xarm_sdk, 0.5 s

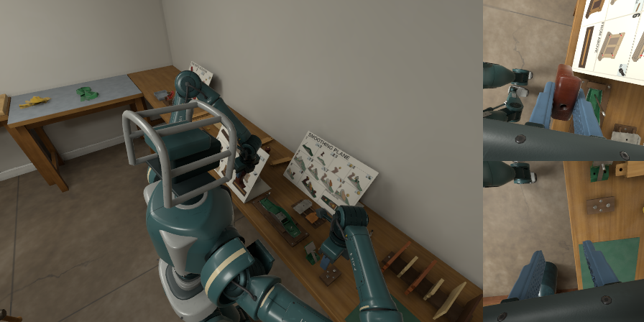R 330 -298 1134, -1 0 -100, 100 10 -1, 50. L 328 185 1116, 0 32 -95, 100 0 0, 23. Base. Camera -93 -436 1826, 43 63 -65, 83 -56 0
right.set_servo_cartesian([330.3, -297.9, 1133.7, -179.5, -0.2, 95.7])
right.set_gripper_position(386)
left.set_servo_cartesian([328.4, 185.3, 1116.2, -179.8, -18.4, 89.7])
left.set_gripper_position(181)
base.move(0.0, 0.0, 0.0)

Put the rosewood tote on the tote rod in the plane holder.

right.set_servo_cartesian([329.9, -297.8, 1134.1, -179.5, -0.2, 95.7])
left.set_servo_cartesian([327.9, 185.6, 1116.6, -179.7, -18.4, 89.5])
left.set_gripper_position(0)
base.move(4.3, -56.5, 0.0)
